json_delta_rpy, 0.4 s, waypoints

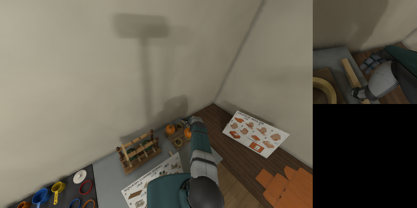R 738 -239 39, 8 13 -99, 84 -55 -1, 46, tips 15 17 125, 24 77 126, 7 77 126. Base. Camera 22 167 1033, 73 -6 -68, -8 -100 0

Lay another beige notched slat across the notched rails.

{"arm": {"position": {"x": 0.2, "y": 2.0, "z": -22.0}, "rotation": {"roll": 0.2, "pitch": 0.2, "yaw": 0.2}, "thumb": {"thumb_x": -0.6, "thumb_y": 0.8, "thumb_z": 0.0}, "index": {"index_x": 0.0, "index_y": -0.4, "index_z": 0.0}, "middle": {"middle_x": 0.0, "middle_y": -0.5, "middle_z": -0.1}}}
